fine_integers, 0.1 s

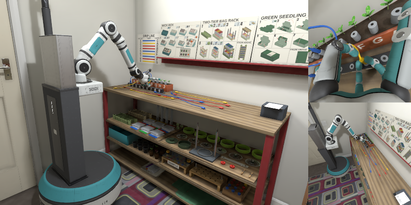R 735 -13 846, 86 13 -50, -48 -14 -86, 21, tips 0 -18 132, 113 -37 129, 12 15 133, -12 13 131, -113 -37 129. Base. Camera -622 -1312 1173, 71 65 -27, 68 -74 2
73508,-1288,84552,-17305,13943,-8692,2065,0,-1799,13237,11274,-3698,12910,1250,1458,13269,-1191,1319,13119,-11284,-3681,12914,0,0,0

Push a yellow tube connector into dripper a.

73292,-1272,84035,-17386,14050,-8583,3632,0,-3067,13477,11298,-3701,12944,-903,1958,11717,353,3438,12921,-11248,-3714,12908,1,-10,3
